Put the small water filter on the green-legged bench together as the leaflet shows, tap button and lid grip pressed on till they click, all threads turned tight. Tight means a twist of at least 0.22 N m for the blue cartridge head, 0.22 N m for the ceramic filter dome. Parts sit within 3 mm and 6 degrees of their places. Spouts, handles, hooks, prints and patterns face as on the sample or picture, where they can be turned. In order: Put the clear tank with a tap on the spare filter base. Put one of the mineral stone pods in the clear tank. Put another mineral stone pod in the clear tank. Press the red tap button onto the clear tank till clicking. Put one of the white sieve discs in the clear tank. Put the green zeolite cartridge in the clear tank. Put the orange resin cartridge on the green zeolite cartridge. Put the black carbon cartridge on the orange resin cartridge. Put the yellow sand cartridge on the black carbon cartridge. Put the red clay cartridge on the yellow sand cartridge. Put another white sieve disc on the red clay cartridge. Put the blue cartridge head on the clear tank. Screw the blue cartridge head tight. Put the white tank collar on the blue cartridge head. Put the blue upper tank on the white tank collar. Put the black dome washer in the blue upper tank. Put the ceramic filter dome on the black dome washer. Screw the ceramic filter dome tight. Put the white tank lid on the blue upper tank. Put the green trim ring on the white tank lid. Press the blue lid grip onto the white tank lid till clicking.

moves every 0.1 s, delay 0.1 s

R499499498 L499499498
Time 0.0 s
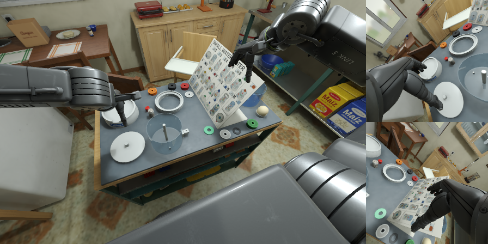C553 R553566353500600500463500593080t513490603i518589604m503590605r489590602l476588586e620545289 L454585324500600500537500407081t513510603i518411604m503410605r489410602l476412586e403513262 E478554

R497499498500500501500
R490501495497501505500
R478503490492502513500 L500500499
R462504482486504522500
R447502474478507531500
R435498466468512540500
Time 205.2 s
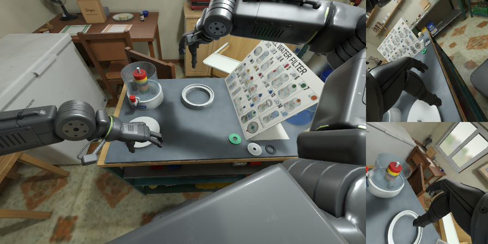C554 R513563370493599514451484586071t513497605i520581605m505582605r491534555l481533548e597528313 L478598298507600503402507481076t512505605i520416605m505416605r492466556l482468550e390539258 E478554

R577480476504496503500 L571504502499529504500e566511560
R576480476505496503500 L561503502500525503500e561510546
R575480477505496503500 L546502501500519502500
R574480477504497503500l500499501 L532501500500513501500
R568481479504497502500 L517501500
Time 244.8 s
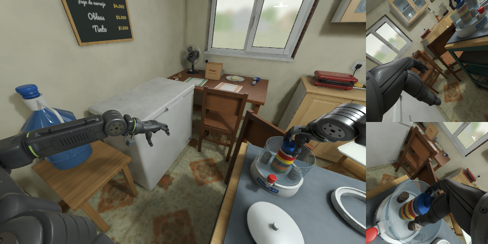C535 R603588336501600498520502598061t512502605i520576606m505576606r492534554l482533549e614529241 L479598358525595518423530444072t512503604i520419605m505418605r491466555l482467550e392559291 E530535

R502499499501435501500
R501500499501434502500e489535529
R500500499501437502500
R498499499502456502500
R498499498501477501500
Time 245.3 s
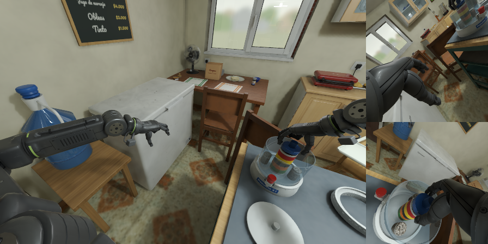C535 R604588336501600499430502572060t513503604i520576606m505576606r492534556l483532550e614546248 L479598358525595518423530444072t512503604i520419605m505418605r491466555l482467550e392559291 E530535

hold
R500500497500498500500
R501500498
hold
hold
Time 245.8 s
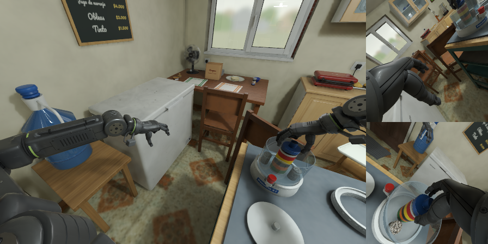C535 R603588336500600500417500556060t513503604i520576606m505576606r492534556l483532550e611548252 L479598358525595518423530444072t512503604i520419605m505418605r491466555l482467550e392559291 E530535

hold
hold
R501499498500501500500t500505500i500497500m500495500
R501499499500502500500
R501500499500503500500t500505500i500497500m500495500
R501500499500507500500t500499500i500497500m500495500
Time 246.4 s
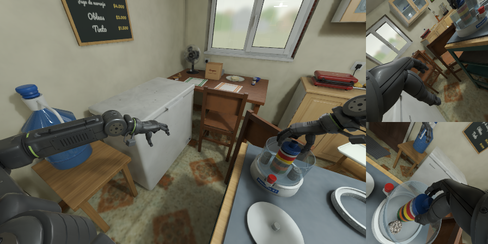C535 R604588336500600500418500557055t513505605i519574606m505572606r492534556l483532550e611548252 L479598358525595518423530444072t512503604i520419605m505418605r491466555l482467550e392559291 E530535

R501500499500524499500i500497500m500495500e513491480
R500500499500544499500i500497500m500494500
R500500498501558500500i500496500m500500499e517469466
R500500497502563501500
R500500497502565501500i500496500
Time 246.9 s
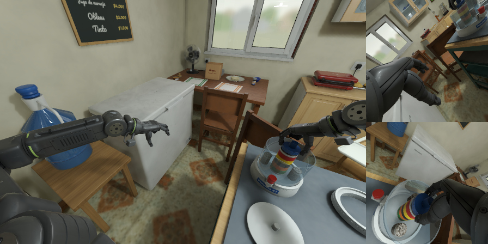C535 R604589336502600498450502587052t513505605i519570606m505568606r492534556l483532550e617542243 L479598358525595518423530444072t512503604i520419605m505418605r491466555l482467550e392559290 E530535

R500500498502565500500t500505500i500499500m500497500e485458500
R500500498502565500500t500514499i500494499m500491499r500500498l500501499
R501500498502566499500t501523498i499490499m500487498l500500498e468468524
R501499498501566499500t502523497i499488498m499485497r500500497
R501499498501566499500l500500498e458484539
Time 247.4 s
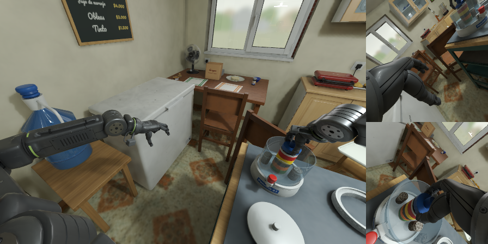C535 R604589336499600499544501590048t512509604i520569605m506571605r492534554l482533549e611525243 L479598358525595518423530444072t512503604i520419605m505418605r491466555l482467550e392559291 E530535

R501499498501566499500r500500498l501500498
R501499498500563498500r500500498
R500499497500544498500t500521497r500500498l501500498
R499499497500523499500
Rt499522496r500500498l500500498
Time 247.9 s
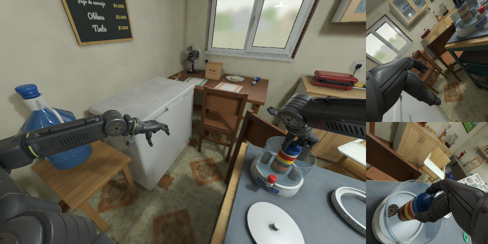C535 R604589336500600500598500519047t514509605i520568605m505570605r492534551l483533546e595523259 L479598358525595518423530444072t512503604i520419605m505418605r491466555l482467550e392559290 E530535

hold
hold
R499499498499499500500t499517498i499491499m500489498r500501499
R500499498499498500500t499507500i500496500m500496500r500501500
R500498498499497500500t500499500i500501500m500501500r500500501
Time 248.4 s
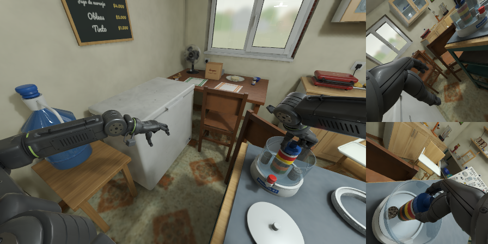C535 R604589336500600500599500512047t514509605i520568605m505570605r492534549l483533544e594523260 L479598358525595518423530444072t512503604i520419605m505418605r491466555l482467550e392559290 E530535

R499498497500493500500t500499500i500501500m500501500e501496497
R499498497500475500500t500498500i500501500m500501500
R499498498500455500500t500497500i500501500m500501500
R499498498500441500500t500495500i500504500m500504500l500500501e541505464
R500498498500436501500t499496500i500504500r500500502
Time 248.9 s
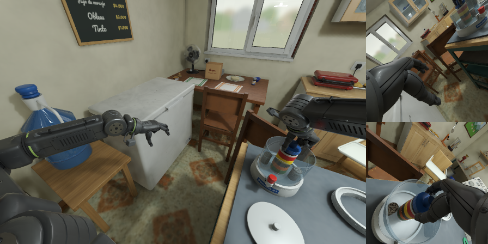C535 R604588336500600499593500538053t514507605i520572605m505573606r492534550l483533544e598521255 L479598358525595518423530444072t512503604i520419605m505418605r491466555l482467550e392559290 E530535

R500498498501435501500i500503500r500499502l500500503
R501498499501435501500t499499500i500501500r500500502l500500503
R501499499501435501500r500500502
R502499499501435501500t499500500m500499500
R502499499501435501500r500500502l500500502e512541501
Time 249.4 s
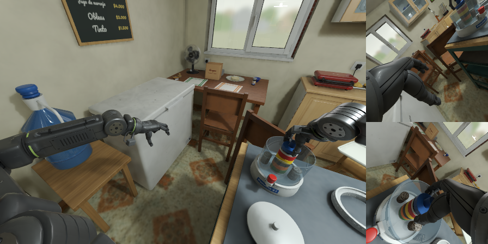C535 R603588336500600498520502598060t514503605i520576605m506576606r492533553l482533548e614530241 L479597358525595518423531444072t512503604i520419605m505418605r491466555l482467550e392559291 E530535

R502499499501435501500
R501499499501435502500
R500500499501438502500r499500501l500500501e477526540
R499500499502456502500
R498499498502476502500r500501501
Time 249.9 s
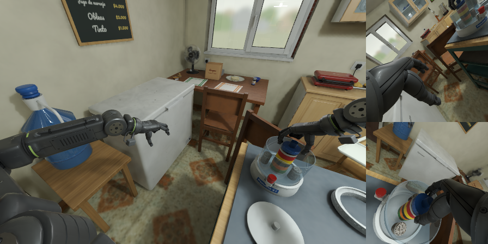C535 R604588336501600498431502572060t513503605i520576605m506575606r492533555l482533550e614546248 L479597358525595518423530444072t512503604i520419605m505418605r491466555l482467550e392559291 E530535

hold
R500499497500498500500
hold
R501500499t500501500i500497500m500497500
R501500500500501499500t500503500i500495500m500495500
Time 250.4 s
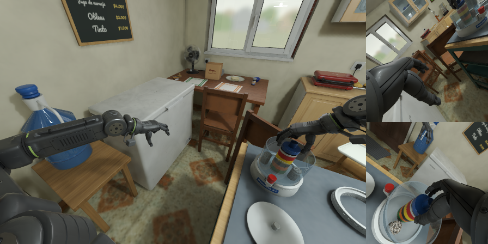C535 R603588336500600500417500556060t513503605i520576605m506575606r492534556l482533550e611547252 L479598358525595518423530444072t512503604i520419605m505418605r491466555l482467550e392559291 E530535

R501500499500502499500i500495500m500495500
R501500499500503499500t500503500i500495500m500495500
R501500499500507499500t500503500i500495500m500495500
R501501499500524499500t500498500i500495500m500499500
R501501498500544499500i500495500e519481470
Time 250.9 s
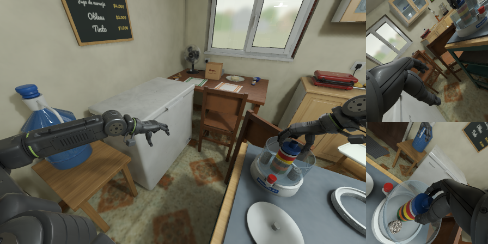C535 R604588336501600499419501559051t513505605i520569605m505570606r492534556l482533550e612547252 L479598358525595518423530444072t512503604i520419605m505418605r491466555l482467550e392559291 E530535

R501501497501558500500t501505500i500498500m500497499
R500500497502564500500t501515499i499494499m500492498r500500498l500500498
R500501498502565501500t501524497i499489498m500488497l501500498
R500501498502565500500t501524497i498487498m500487497r500500497e485458501
R500501498502565500500t502524496i498485498m499486497l501500498
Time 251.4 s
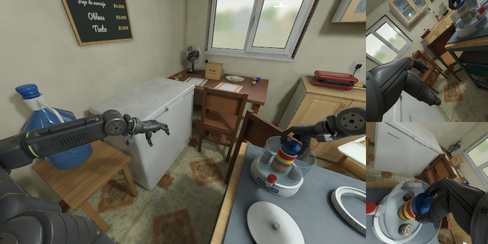C535 R604589336501600498487502599048t512507605i520568605m505568605r492534554l482533549e616534241 L479597358525595518423530444072t512503604i520419605m505418605r491466555l482467550e392559291 E530535

R500501498502566499500m499485497r500500498e468467524
R501500498502566498500t504523496r500500498l500500498
R501500498501566498500r500500498l500500498e458486539
R501500499501566498500
R500500498500563498500r499500498l500500498
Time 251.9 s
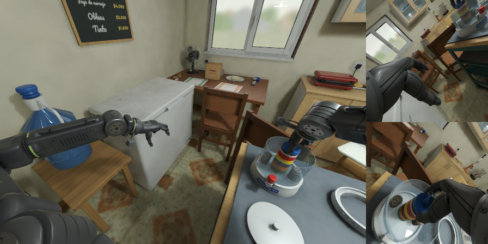C535 R604589336500600499576501565047t512508604i520567605m505568605r492534551l483533546e604521250 L479598358525595518423530444072t512503604i520419605m505418605r491466555l482467550e392559291 E530535

R499500498500544499500
R498500498500523499500t502525496m500487496r500500498l500501499
hold
hold
R499500498
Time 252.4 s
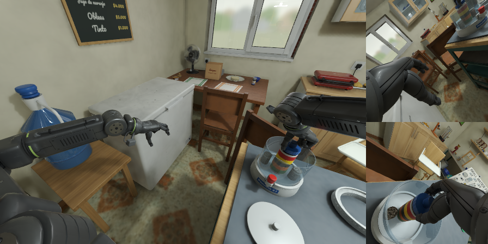C535 R604589336500600500599500512047t512508604i520567605m504567605r492534549l482533544e593523260 L479598358525595518423530444072t512503604i520419605m505418605r491466555l482467550e392559290 E530535

Rt502518498i499490499m501490498r500501499l500501499
R499500498500499500500t501506500i500496500m500496500r500501500l500500499
R499499498t500499500i500501500m500501500r500499500l500499500e498498500
R498499498500498500500t500498500r500499501l500499501e498497500
R498498498500494500500t500498500i499501500m500501500e501496497
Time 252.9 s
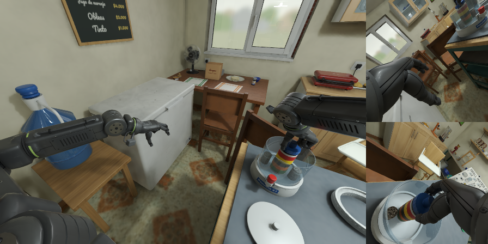C535 R604589336501600500599499513050t512506604i521569606m505569606r492534548l482533543e593523260 L479598358525595518423530444072t512503604i520419605m505418605r491466555l482467550e392559291 E530535

R498498498500476501500t500498500i500501500m500501500
R499498498500456501500t500495500i500505500m500505500r500500501l500500501
R499499498500441501500t500497500i500506500m501506499r500500502l500500503e542505463
R500498498500436500500m501505499r499501504l501499503
R501499498500435500500i499501500m501502499r500500504
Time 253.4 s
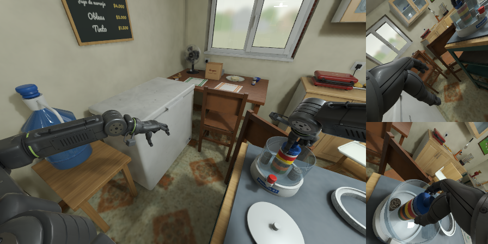C535 R603589336500600499579501562061t512502604i520576606m505576605r492533550l482533546e602521252 L479598358525595518423531444072t512503604i520419605m505418605r491466555l482467550e392559291 E530535

R501498498501435500500m500499500l501499502
R501499499501435501500t500501500i500499500r500500502
R502499499501435501500r500500502
R503499499501435501500l500500501
R502499499501435501500e502541516
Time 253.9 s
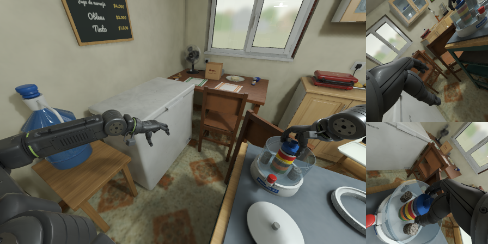C535 R603588336501600498492502600060t512503604i520576606m505576605r492534555l483532549e616533240 L479597358525595518423531444072t512503604i520419605m505418605r491466555l482467550e392559291 E530535

R501500499501434502500
R499500499501437502500l500501501e477526539
R498500498501456502500
R498499498501477501500
hold
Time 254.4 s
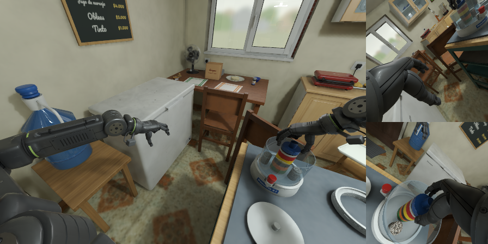C535 R603589336500600500420500560060t512503604i520576606m505576605r492534555l482533550e613547250 L479598358525595518423530444072t512503604i520419605m505418605r491466555l482467550e392559290 E530535

hold
hold
R502500499500501500500t500503500i500498500m500497500
R502500500500502500500t500506500i500496500m500495500
R502500499500503500500i500496500m500495500
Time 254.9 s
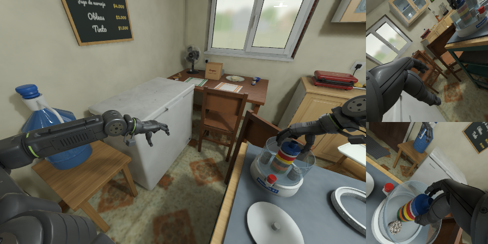C535 R604588336500600500418500557057t512504604i520575606m505574605r492534555l482533550e611547252 L479598358525595518423530444072t512503604i520419605m505418605r491466555l482467550e392559291 E530535

R501500499500506500500t500501500i500496500m500495500
R501500499500524500500t500499500i500496500m500495500e513493480
R501501499500544499500t500499500i500496500m500495500
R501501498501558499500i500501500m500495500e518471464
R500500497502563500500t500506500i499499499m500498499
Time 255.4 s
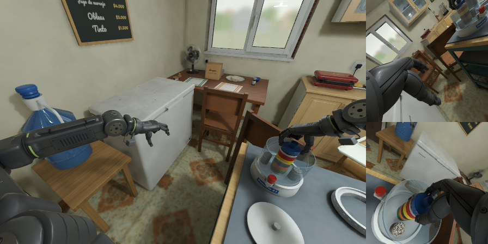C535 R604589336502600498442502582051t513505604i520569606m505568605r492534555l482533550e615545247 L479598358525595518423530444072t512503604i520419605m505418605r491466555l482467550e392559290 E530535

R499501497502565501500t501516499i499494499m500493498r500501498l500500498e493450487
R499501497502565501500t501524497i499489499m500489497r500500497e484456501
R500500498501565500500t502524496i499489499m500487497l501500498e480469512
R500500499501565500500t504524496i499487499m500484497r500500498l501500498
R500500499501566499500r500500498
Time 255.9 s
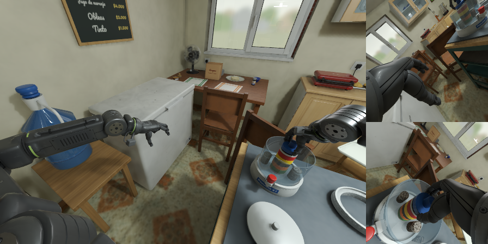C535 R604589336499600498535502593046t511510604i520568605m505569605r492534553l483533548e613528242 L479598358525595518423530444072t512503604i520419605m505418605r491466555l482467550e392559291 E530535

R500500499501566499500r500500498l500500498
R500500499501566498500r499500498l500500498e458496542
R499500499500562498500
R498500499500544498500t503525495r500500498l500500498
R498500499500523499500
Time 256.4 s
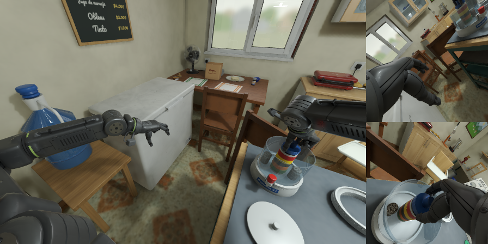C535 R605589336500600500598500519046t511509604i520568605m506568606r492534550l482533545e597525259 L479597358525595518423530444072t512503604i520419605m505418605r491466555l482467550e392559291 E530535

hold
Rt505524496r500501499l500501499
hold
R499500499t503519498i500491499m499488498
R499499499499499500500t501506500i500497500m500496500
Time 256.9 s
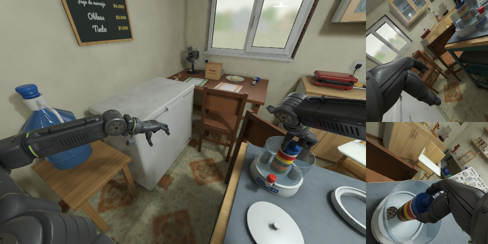C535 R604589336500600500599500512046t512509604i520568605m505568606r492534548l482534543e595525260 L479597358525595518423530444072t512503604i520419605m505418605r491466555l482467550e392559291 E530535

R498499499499498500500t499500500i500501500m500501500r500499501l500499500
R498498499500497500500t500499500i500501500
R498498499500493500500t500498500i500501500m500501500
R499498499500476500500t500497500i500501500m500501500e513494486
R499498499500456501500t500494500i500504500m500504500r500500501l501500501
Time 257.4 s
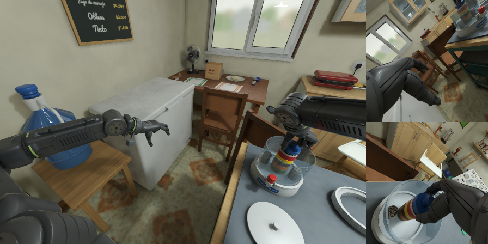C535 R604589336500600500598500519051t512507604i520571606m505571606r492533549l482533543e596525259 L479597358525595518423530444072t512503604i520419605m505418605r491466555l482467550e392559291 E530535

R499498498500442501500i500506500m500506499r500500502l501500503e535497465
R500498497500437501500t501497500m500504499r500501504l500500505
R501499497500435500500i500501500l500500504e535512465
R501499498501435500500t501500500m500499500r500500502
R501499499501435501500r499500502l500500502
